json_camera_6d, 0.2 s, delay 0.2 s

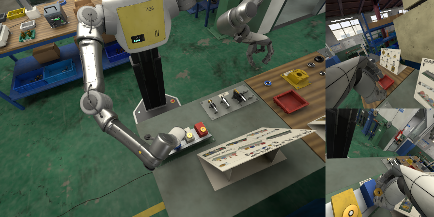R 65 165 811, 8 55 83, 58 -71 41, 21, tips 15 31 134, 26 67 135, 7 69 135, -11 47 60. L 432 -209 714, 33 72 60, -94 24 23, 33, tips 15 -26 134, 26 -75 135, 7 -75 135, -11 -43 71. Base. Camera 880, -9 -54 -84
{"right": {"position": [0.065, 0.165, 0.811], "rotation": [-0.812, -0.448, 0.374, 0.578, -0.707, 0.407], "gripper": 0.021, "thumb": [0.015, 0.031, 0.134], "index": [0.026, 0.067, 0.135], "middle": [0.007, 0.069, 0.135], "ring": [-0.011, 0.047, 0.060]}, "left": {"position": [0.432, -0.209, 0.714], "rotation": [-0.025, 0.648, -0.762, -0.943, 0.238, 0.233], "gripper": 0.033, "thumb": [0.015, -0.026, 0.134], "index": [0.026, -0.075, 0.135], "middle": [0.007, -0.075, 0.135], "ring": [-0.011, -0.043, 0.071]}, "base": [0.000, 0.000, 0.000]}

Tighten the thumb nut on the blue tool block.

{"right": {"position": [0.067, 0.165, 0.810], "rotation": [-0.783, -0.480, 0.396, 0.616, -0.685, 0.390], "gripper": 0.024, "thumb": [0.015, 0.030, 0.133], "index": [0.026, 0.069, 0.135], "middle": [0.007, 0.071, 0.135], "ring": [-0.011, 0.046, 0.061]}, "left": {"position": [0.434, -0.208, 0.714], "rotation": [-0.025, 0.648, -0.761, -0.943, 0.238, 0.234], "gripper": 0.033, "thumb": [0.014, -0.027, 0.134], "index": [0.026, -0.076, 0.135], "middle": [0.007, -0.075, 0.135], "ring": [-0.011, -0.044, 0.071]}, "base": [0.000, 0.000, 0.000]}
